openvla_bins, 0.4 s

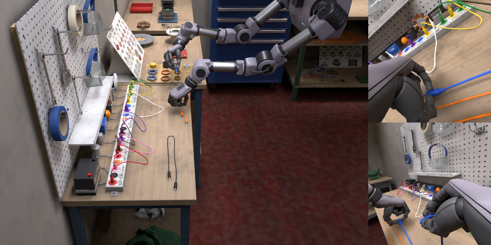R -44 -287 1959, 19 95 -26, -83 2 -56, 3, tips 15 37 124, 21 55 125, 5 55 125, -12 43 56, -28 40 50. L -31 -76 1859, 0 83 56, 99 -9 14, 0, tips 15 -34 108, 22 -55 110, 5 -44 69, -11 -40 61, -27 -38 56. Base. Camera 1000, 0 -83 -56

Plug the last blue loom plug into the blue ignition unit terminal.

128 128 128 128 128 128 0 128 128 128 128 128 128 128 128 128 128 128 128 128 128 128 128 126 126 128 128 128 0 128 128 128 127 128 128 128 128 125 128 127 125 128 127 126 128 128 128
